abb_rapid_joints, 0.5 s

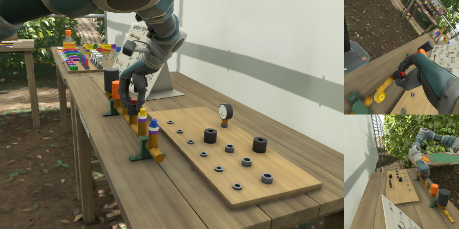R joints 115 42 -126 104 -37 52 106, 452 -62 104, -1 0 -100, -30 95 0, 26, tips 15 26 124, 24 67 125, 6 67 125, -10 42 56, -22 41 51. Torso joints 662. Base. Camera 143 -802 369, 48 81 -34, 87 -49 4
MoveAbsJ [115.3,42.2,-126.2,104.1,-37.0,52.0,106.2], vmax, fine, tool0;
g_MoveTo 25.8;
Set_thumb [14.6,26.2,124.5];
Set_index [23.7,66.9,125.2];
Set_middle [6.1,67.0,125.3];
Set_ring [-10.2,42.1,56.3];
Set_little [-21.6,41.2,51.3];
Set_torso [661.9];
Set_base [0.0,0.0,0.0];

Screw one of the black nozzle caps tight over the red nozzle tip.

MoveAbsJ [118.5,47.0,-128.3,112.8,-49.8,38.2,134.0], vmax, fine, tool0;
g_MoveTo 11.0;
Set_thumb [16.8,47.8,117.9];
Set_index [22.4,56.6,122.3];
Set_middle [5.4,56.7,121.4];
Set_ring [-10.5,42.4,56.1];
Set_little [-21.0,40.8,51.5];
Set_base [0.2,0.1,0.0];
